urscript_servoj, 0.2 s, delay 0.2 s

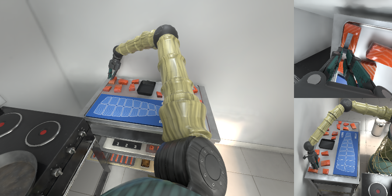R joints 126 56 18 64 -26 -55 47, 832 -711 75, 30 30 -91, -90 -24 -37, 13. Torso joints 627. Base. Head -59 40. Camera 94 -80 625, 39 -65 -65, -86 -51 0
servoj([2.1999, 0.9723, 0.3141, 1.1157, -0.4511, -0.9589, 0.8206])
rq_move(225)
set_torso([0.627])
set_base([0.000, 0.000, 0.0000])
set_head([-1.0319, 0.7051])

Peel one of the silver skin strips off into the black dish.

servoj([2.2206, 0.9650, 0.3009, 1.1331, -0.4608, -0.9558, 0.8374])
rq_move(233)
set_base([0.000, 0.000, -0.0008])
